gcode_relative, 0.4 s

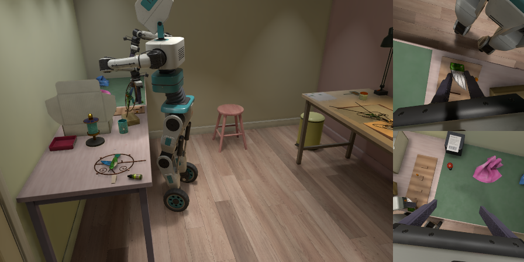R 431 -247 1071, 31 14 -94, 41 -91 0, 128. L 289 -11 850, 0 0 -100, -68 73 0, 39. Base. Camera -531 1921 1579, 17 -88 -43, -98 -18 -2

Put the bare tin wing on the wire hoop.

T2 G91 G1 X9.5 Y34.2 Z95.6 A-6.5 B-5.9 C8.3 S35.5
